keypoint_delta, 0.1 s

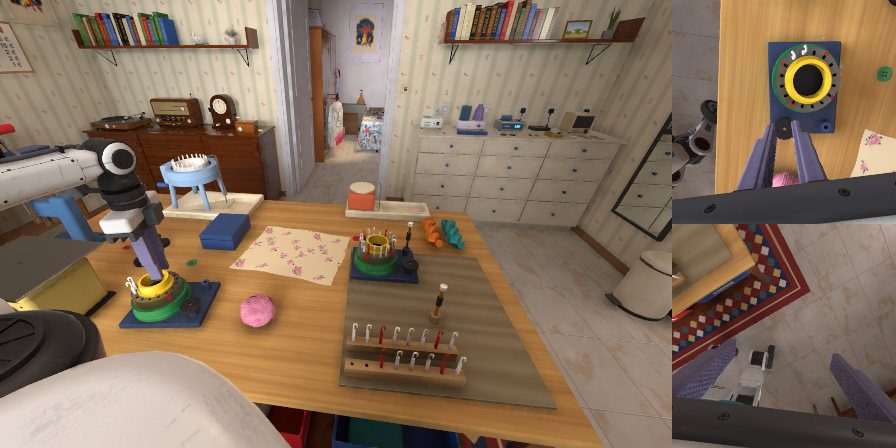R 434 189 -16, 0 100 0, 70 0 -72, 128. L -401 404 463, -1 100 0, -15 0 99, 22. Base. Head 46 32. Camera 572, 0 52 85, 100 0 0

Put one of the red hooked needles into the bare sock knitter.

R500500500 L551498493516500499486499500 B500500500 E499500
